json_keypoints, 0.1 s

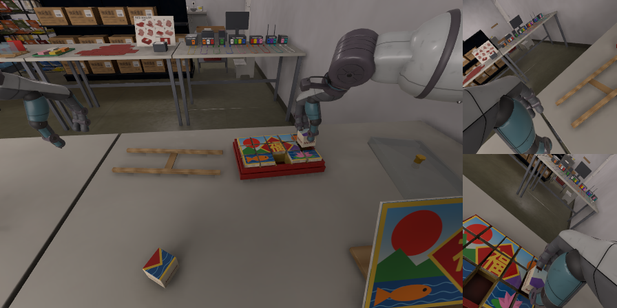R 681 -424 98, -12 -7 -99, 97 -21 -10, 39, tips 22 27 153, 30 87 155, 6 88 155. L 809 231 154, 0 0 -100, -88 48 0, 52, tips 21 -21 153, 30 -94 155, 5 -94 155. Base. Camera 267 -28 430, 73 -25 -63, -33 -94 0
{"right": {"points": [694.7, -415.5, 216.4, 651.6, -417.8, 100.5, 709.5, -430.1, 94.5], "thumb": [21.6, 27.4, 153.1], "index": [29.5, 86.9, 154.6], "middle": [5.7, 87.5, 154.6]}, "left": {"points": [808.8, 231.1, 273.6, 777.2, 248.1, 153.5, 840.8, 213.7, 153.7], "thumb": [21.5, -21.5, 153.2], "index": [30.2, -94.1, 155.0], "middle": [5.2, -94.4, 155.1]}, "base": [0.0, 0.0, 0.000]}

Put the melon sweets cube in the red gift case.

{"right": {"points": [695.6, -414.6, 210.6, 659.1, -419.5, 94.2, 702.3, -429.2, 89.6], "thumb": [22.4, 38.8, 151.3], "index": [29.3, 78.6, 153.0], "middle": [5.9, 83.9, 153.7]}, "left": {"points": [808.6, 231.1, 273.9, 776.9, 248.0, 153.8, 840.7, 213.5, 154.0], "thumb": [21.6, -21.5, 153.2], "index": [30.2, -93.9, 155.0], "middle": [5.2, -94.4, 155.0]}}
